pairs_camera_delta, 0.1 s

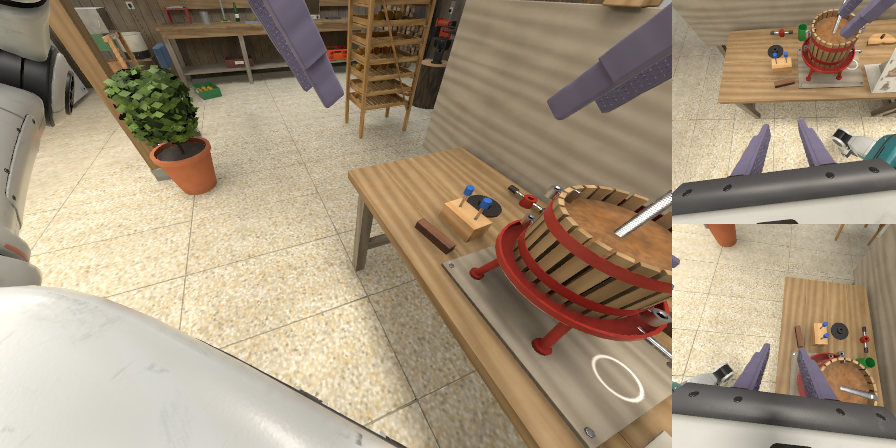R 247 -122 216, -14 24 96, 96 -21 19, 50. L -21 -158 250, 45 42 79, 45 65 -61, 50. Base. Camera 526, 0 -68 -73

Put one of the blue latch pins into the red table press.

R: position x=+2 y=+0 z=+0 rotation rx=-0.1 ry=-0.1 rz=+0.1 | L: position x=+1 y=+0 z=+0 rotation rx=+0.0 ry=-0.1 rz=+0.1 | base forward=+56 left=-3 turn_left=-6.6
